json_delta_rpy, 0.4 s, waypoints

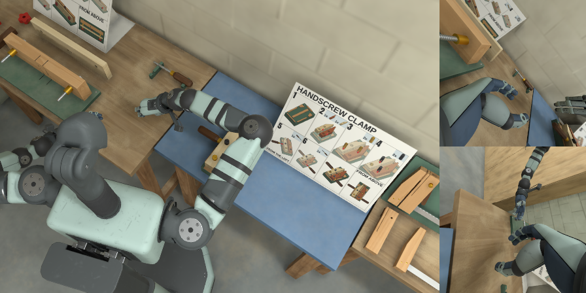R 447 66 1001, 31 16 -94, -32 95 6, 48, tips 13 9 105, 20 69 105, 5 70 105, -8 34 55. L 378 246 969, 31 -95 0, -89 -29 34, 40, tips 13 -13 104, 20 -65 105, 6 -66 105, -8 -34 55. Base. Camera -132 -337 2215, 39 11 -91, 27 -96 0

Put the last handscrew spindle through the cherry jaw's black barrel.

{"right": {"position": {"x": 6.7, "y": -0.6, "z": -0.8}, "rotation": {"roll": 0.4, "pitch": 1.4, "yaw": -3.3}, "grip": 0.55, "thumb": {"thumb_x": 0.0, "thumb_y": 3.0, "thumb_z": 0.0}, "index": {"index_x": 0.0, "index_y": -3.5, "index_z": 0.0}, "middle": {"middle_x": 0.0, "middle_y": -3.5, "middle_z": 0.0}, "ring": {"ring_x": 0.0, "ring_y": 0.0, "ring_z": 0.1}}, "left": {"position": {"x": 0.0, "y": 0.4, "z": -0.1}, "thumb": {"thumb_x": 0.1, "thumb_y": 0.2, "thumb_z": 0.0}, "index": {"index_x": 0.0, "index_y": -0.2, "index_z": 0.0}, "middle": {"middle_x": 0.0, "middle_y": -0.1, "middle_z": 0.0}, "ring": {"ring_x": 0.0, "ring_y": -0.1, "ring_z": -0.5}}}
